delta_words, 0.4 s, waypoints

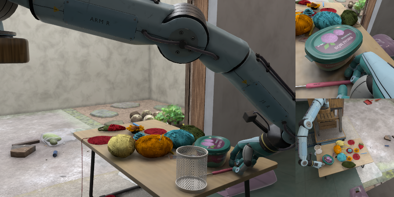R 257 351 777, -50 87 1, 1 0 100, 10, tips 18 29 106, 18 64 107, 6 43 74, -10 40 66, -21 39 60. Camera 349, 0 17 99, 100 0 0

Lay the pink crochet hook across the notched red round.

R down 2 away 1 tipaway 0 open 1t500500500i500501500m500500500r500500500l500500500
